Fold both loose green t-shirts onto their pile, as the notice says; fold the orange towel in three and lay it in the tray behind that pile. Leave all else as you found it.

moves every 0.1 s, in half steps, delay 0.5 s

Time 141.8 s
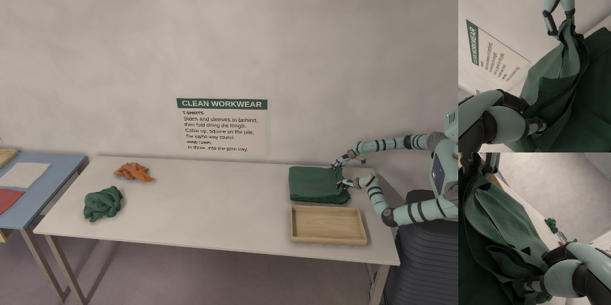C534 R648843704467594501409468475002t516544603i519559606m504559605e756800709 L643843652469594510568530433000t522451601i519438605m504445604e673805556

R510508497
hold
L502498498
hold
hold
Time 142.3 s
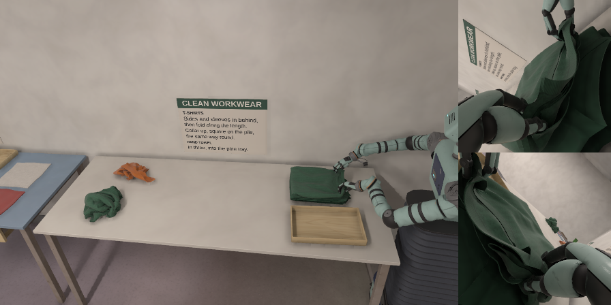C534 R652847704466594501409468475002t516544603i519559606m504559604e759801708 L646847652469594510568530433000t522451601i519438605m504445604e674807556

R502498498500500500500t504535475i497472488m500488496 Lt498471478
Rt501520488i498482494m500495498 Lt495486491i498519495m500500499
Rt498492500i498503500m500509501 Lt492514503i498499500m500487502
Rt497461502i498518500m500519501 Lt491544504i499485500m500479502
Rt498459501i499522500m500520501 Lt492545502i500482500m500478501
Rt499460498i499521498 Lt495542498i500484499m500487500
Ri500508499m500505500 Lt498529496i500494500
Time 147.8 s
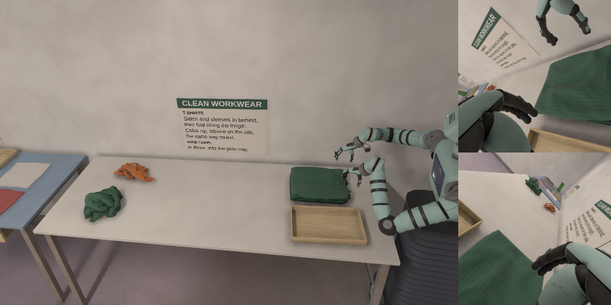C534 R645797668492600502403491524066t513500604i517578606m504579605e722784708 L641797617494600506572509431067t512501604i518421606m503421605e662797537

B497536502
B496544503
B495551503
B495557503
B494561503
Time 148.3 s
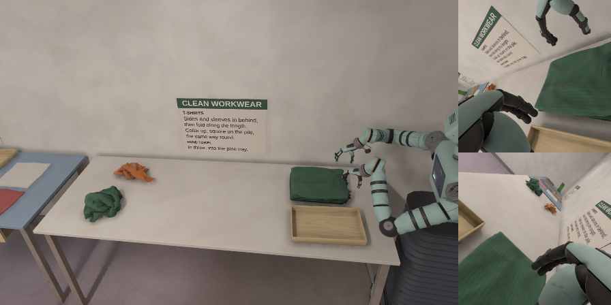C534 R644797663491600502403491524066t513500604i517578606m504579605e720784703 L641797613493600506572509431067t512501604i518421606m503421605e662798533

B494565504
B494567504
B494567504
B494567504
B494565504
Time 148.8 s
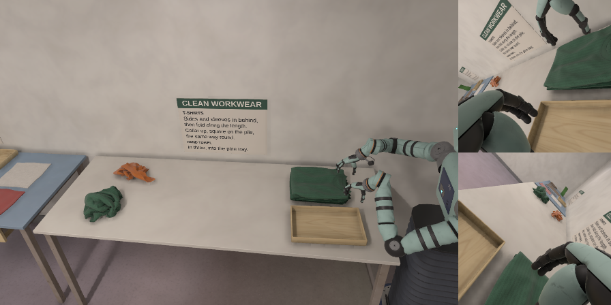C534 R638797630492600502403491523066t513500604i517578606m504579605e714784671 L636797580493600506573509432067t512501604i518421606m503421605e658798500

B494562504
B494558504
B495552503
B496544502
B497536502
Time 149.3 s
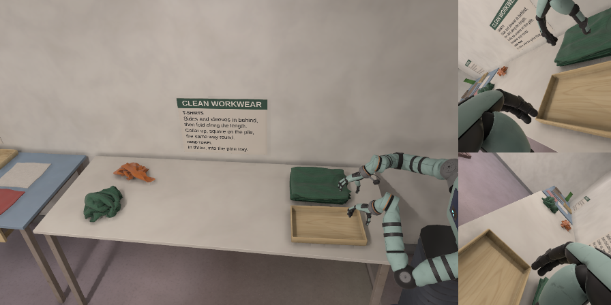C534 R633797595492600502403491522066t513500604i517578606m504579605e709784641 L631797545493600506574509433067t512501604i518421606m503421605e654797470

L502498508498500500500 B497528502
B498519501
B499510501
B500504497
L504498504 B499505487
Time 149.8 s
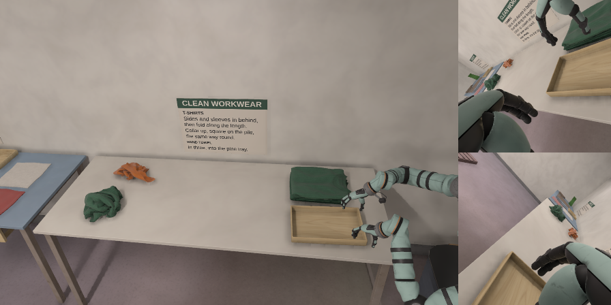C534 R628797563492600502402491520066t513500604i517578606m504579605e703784607 L627797513493600507574509434067t512501604i518421606m503421605e651798435

B498510474
B497515462
B496519452
B495523443
B494526435
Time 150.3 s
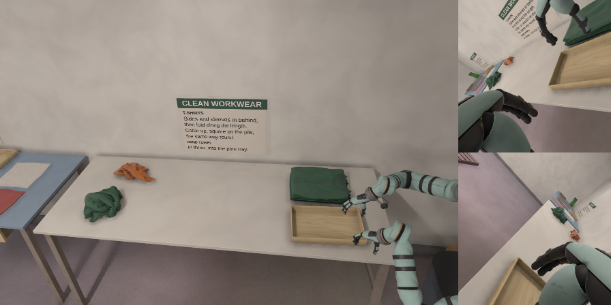C534 R629797560492600502403491522066t513500604i517578606m504579605e705784601 L627797510494600506573509433067t512501604i518421606m503421605e650797430

B494528429
B495530426
B495531424
B494530426
B494528429
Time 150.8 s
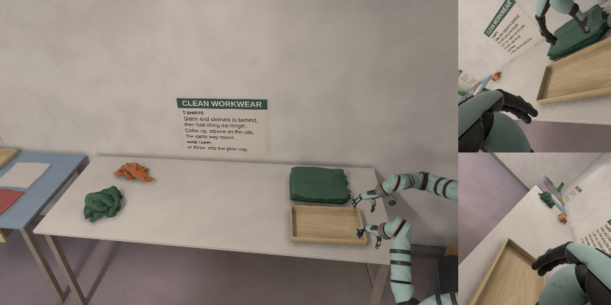C534 R646797567492600504409491540066t513500604i517578606m504579605e728784594 L634797519495600507559509420067t512501604i518421606m503421605e641797436

B495526435
B495523443
B496519453
B497515463
B498510475
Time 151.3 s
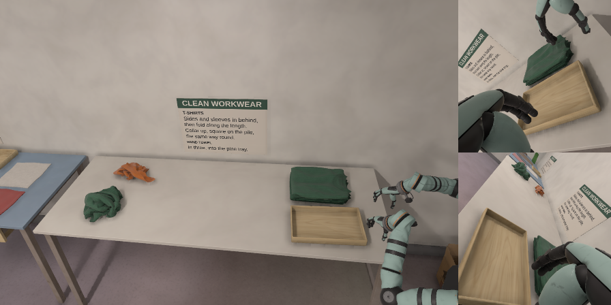C534 R673797574493600506424491564066t513500604i517578606m504579605e759785576 L648797530497600508534509406067t512501604i518421606m503421605e632797449

B499505488
B501504494
B505509491
B511518483
B516527474
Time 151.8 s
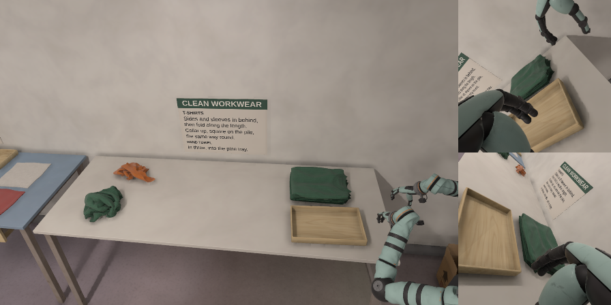C534 R689797574494600507435491576066t513500604i517578606m504579605e775785562 L657797535498600509518509402067t512501604i518421606m503421605e628797458

B520534465
B524541458
B528547452
B531551447
B533554444
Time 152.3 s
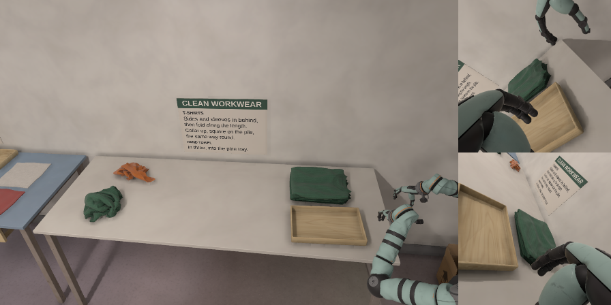C534 R689797575494600507440491579066t513500604i517578606m504579605e772784558 L655797537498600508513509401067t512501604i518421606m503421605e620798461

B535556442
B536558440
B536557440
B534555443
B532552446
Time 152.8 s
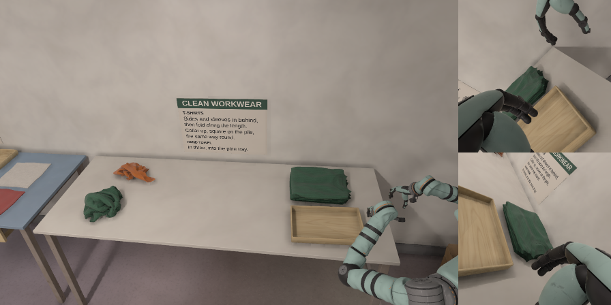C534 R684797576496600508454491588066t513500604i517578606m504579605e765785547 L644797544500600509496509400067t512501604i518421606m503421605e601797474

B529548451
B526543456
B521536463
B517529470
B512521478
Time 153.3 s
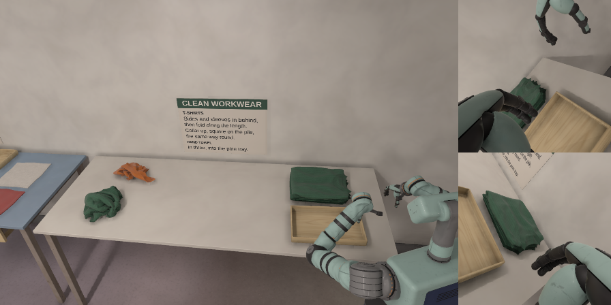C534 R677797579498600508476491597066t513500604i517578606m504579605e749785530 L631797559502600508472509404067t512501604i518421606m503421605e571797503

B507512487
B503505496
B501503500
B500506500
B501511499
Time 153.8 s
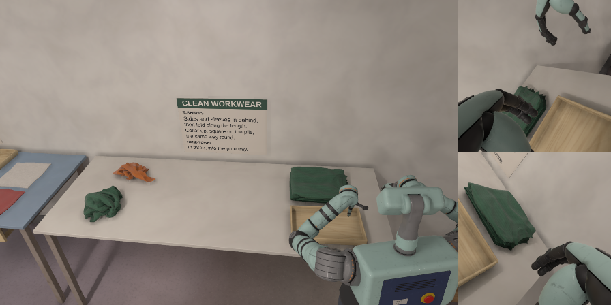C534 R674797582499600509489491599066t513500604i517578606m504579605e739784524 L626797568504600508460509409067t512501604i518421606m503421605e559797521

B502516498
B503521497
B504526497
B505530496
B505533495
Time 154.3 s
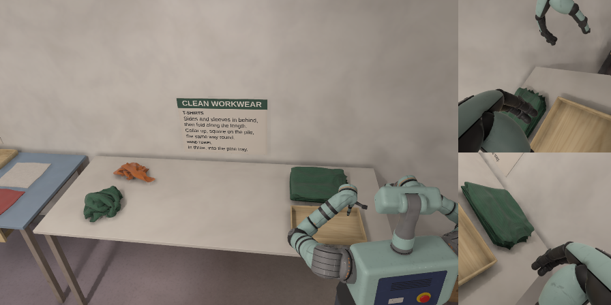C534 R674797582499600509490491599066t513500604i517578606m504579605e737784523 L626797568503600508459508409067t512501604i518421606m503421605e557797522

B505537495
B506541495
B507545494
B508549494
B508552493
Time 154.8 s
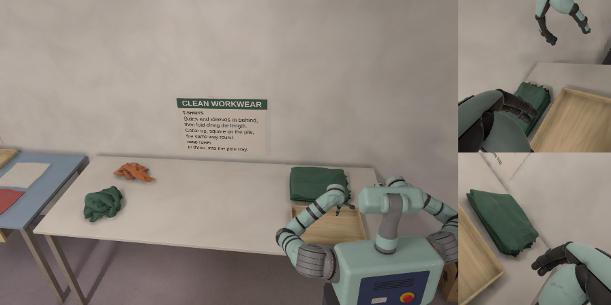C534 R659797582499600509492491599066t513500604i517578606m504579605e722784523 L611797569503600508458509410067t512501604i518421606m503421605e541797524

B508555493
B509558493
B509561492
B510563492
B510565492
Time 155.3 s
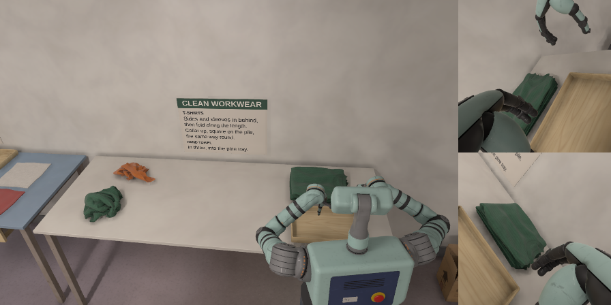C534 R636797583499600509494491599066t513500604i517578606m504579605e697784522 L588797571504600508456509411067t512501604i518421606m503421605e517797527

B510567491
B511569491
B511570491
B511572490
B511573490
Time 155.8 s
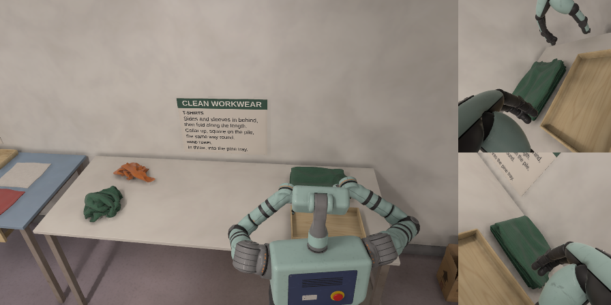C534 R606797585500600509497491600066t513500604i517578606m504579605e665784522 L557797574504600508453509412067t512501604i518421606m503421605e485797532

B511573491
B511573491
B512574490
B512573490
B511572491
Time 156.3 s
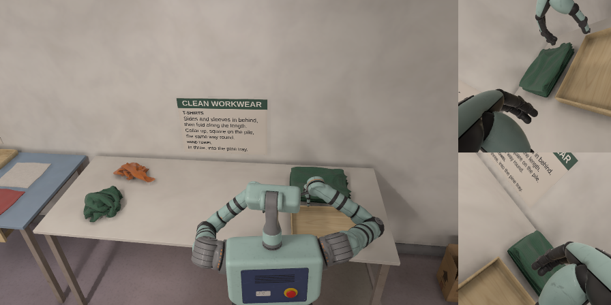C534 R575797587500600509500491600066t513500604i517578606m504579605e636784522 L526797578504600508450509414067t512501604i518421606m503421605e456797538

B511571491
B511571491
B510569491
B510567491
B510566492
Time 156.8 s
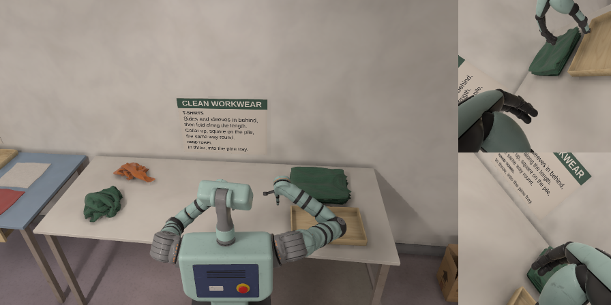C534 R535797593500600509504491600066t513500604i517578606m504579605e590785525 L486797586504600507447509416067t512501604i518421606m503421605e412797549

B510564492
B510561492
B509558492
B508556493
B508553493
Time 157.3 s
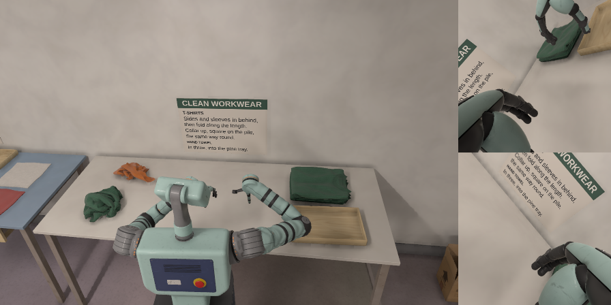C534 R505797597501600509507491599066t513500604i517578606m504579605e561784528 L455797592505600507444509418067t512501604i518421606m503421605e383797557

B508549493
B507546494
B506542495
B506538495
B505534495
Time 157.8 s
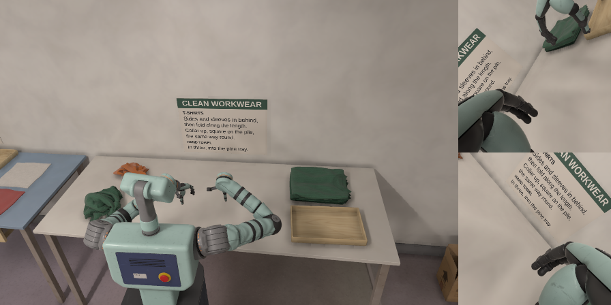C534 R474797603501600509510491599066t513500604i517578606m504579605e524784533 L424797599505600507441509419067t512501604i518421606m503421605e348797568

B504530496
B504526497
B504522497
B503517498
B502512499
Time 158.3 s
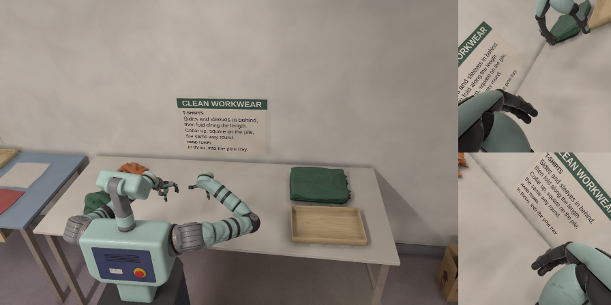C534 R456797607501600509512491599066t513500604i517578606m504579605e507784536 L406797605505600507440509421067t512501604i518421606m503421605e331797574

B501508499
B500504499
B500504500
B500510500
B501518500
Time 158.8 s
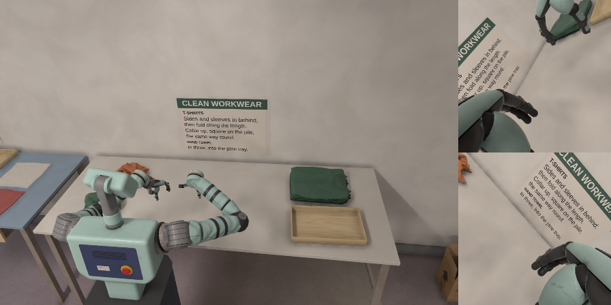C534 R444797610501600508513491599066t513500604i517578606m504579605e493784538 L394797608505600507439509421067t512501604i518421606m503421605e317797578

B501527500
B501535499
B502542499
B502548500
B502554500
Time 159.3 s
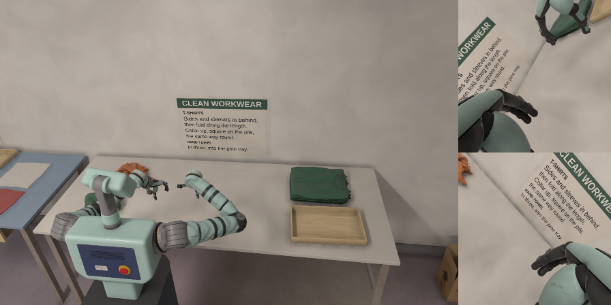C534 R443797610501600509514491599066t513500604i517578606m504579605e490784538 L392797608505600507439508421067t512501604i518421606m503421605e315797579

B503559499
B503564499
B503567500
B503569500
B503570499
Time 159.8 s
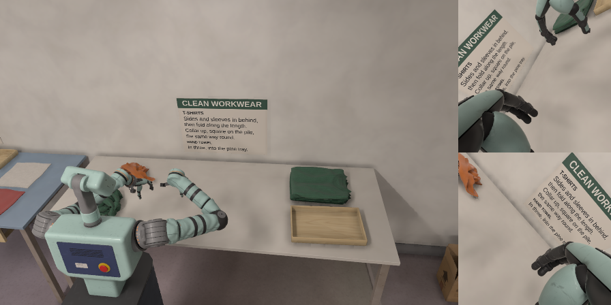C534 R416797615501600509514491599066t513500604i517578606m504579605e464784543 L366797613505600507439509421067t512501604i518421606m503421605e288797584

B503569499
B503568499
B502566500
B502562500
B503558499
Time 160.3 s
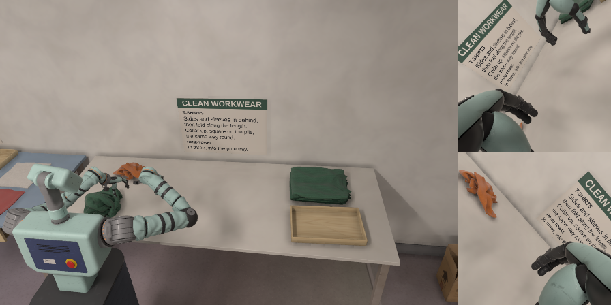C534 R380797621501600509514491599066t513500604i517578606m504579605e428784549 L330797619505600507439509422067t512501604i518421606m503421605e252797590

B502553499
B502548500
B502541500
B501533500
B501525500
